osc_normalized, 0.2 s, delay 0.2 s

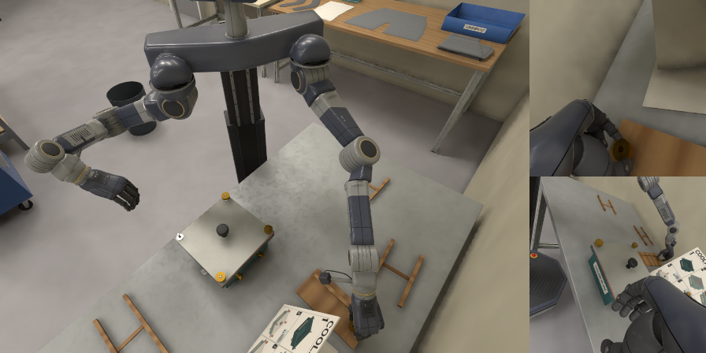R 267 -435 242, 0 -1 -100, 26 97 -1, 40, tips 15 19 124, 21 74 126, 4 74 125, -13 75 122, -28 76 109. L 725 156 27, 0 0 -100, -99 14 0, 13, tips 15 -25 124, 15 -64 125, 7 -44 70, -10 -40 62, -21 -40 56. Base. Camera 855 -88 916, -64 10 -76, 22 97 -5

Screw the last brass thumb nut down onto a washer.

[0.000, 0.000, 0.000, 0.000, 0.000, 0.000, 0.17, 0.000, 0.000, 0.000, 0.000, 0.000, 0.000, 0.000, 0.000, 0.000, 0.000, 0.000, 0.000, 0.000, 0.000, 0.000, 0.000, 0.000, 0.000, 0.000, 0.000, 0.000, 1.00, 0.000, 0.000, 0.000, 0.000, 0.000, 0.000, 0.000, 0.000, -0.014, 0.000, -0.004, -0.007, -0.002, -0.007, -0.010, 0.000, 0.000, 0.000]
